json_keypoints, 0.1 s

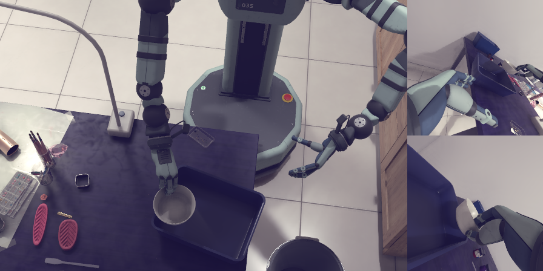R 706 -182 138, 44 1 -90, 81 42 41, 0, tips 13 32 104, 20 43 105, 5 44 105, -9 36 47. L 545 145 119, -3 -99 -17, -95 -2 30, 81, tips 13 10 103, 18 -89 104, 3 -89 105, -11 -90 102. Camera 1265 -34 1434, -49 -5 -87, -13 99 2
{"right": {"points": [652.6, -183.6, 245.9, 697.6, -186.3, 134.2, 713.9, -177.9, 142.4], "thumb": [12.7, 31.6, 103.9], "index": [19.8, 42.8, 105.2], "middle": [5.3, 44.4, 105.0], "ring": [-8.7, 36.2, 46.6]}, "left": {"points": [548.2, 263.2, 138.8, 496.9, 143.7, 133.7, 592.8, 146.2, 103.4], "thumb": [12.6, 10.3, 103.3], "index": [17.8, -89.0, 104.3], "middle": [3.3, -89.5, 105.3], "ring": [-10.6, -90.1, 102.1]}}

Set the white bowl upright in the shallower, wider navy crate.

{"right": {"points": [652.6, -144.8, 241.5, 697.7, -140.2, 129.9, 712.5, -129.5, 138.1], "thumb": [14.5, 43.9, 99.3], "index": [18.1, 36.3, 102.5], "middle": [4.3, 38.7, 102.0], "ring": [-8.7, 36.2, 46.5]}, "left": {"points": [548.0, 263.1, 139.0, 496.7, 143.6, 133.8, 592.6, 146.1, 103.6]}}
